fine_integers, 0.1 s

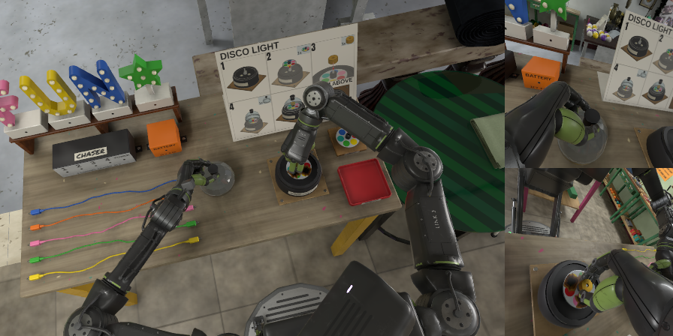R 506 -59 97, 2 1 -100, -77 64 -1, 16, tips 16 32 124, 24 63 125, 7 64 125, -10 43 56, -22 41 51. L 543 192 93, 22 -76 -61, -96 -28 0, 10, tips 15 -29 124, 15 -63 126, 6 -45 63, -10 -43 56, -22 -42 51. Base. Camera 81 135 1084, 41 -5 -91, -21 -98 -4
50590,-5888,9653,-13242,28295,-14,1582,1582,3241,12380,2378,6279,12527,670,6367,12548,-1007,4255,5600,-2203,4147,5079,54335,19233,9346,19425,-14520,9517,1011,1534,-2871,12405,1516,-6277,12561,646,-4486,6294,-1007,-4309,5578,-2197,-4196,5104,0,0,0

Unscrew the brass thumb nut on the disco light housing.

50587,-5909,9800,-13129,28443,-4,71,1451,4796,11835,2238,5414,12262,591,5313,12147,-1018,4275,5585,-2141,4159,5147,54345,19233,9368,19417,-14517,9520,0,1608,-3964,12110,1664,-5126,12235,640,-4494,6295,-1018,-4336,5553,-2159,-4199,5118,-1,-2,-2
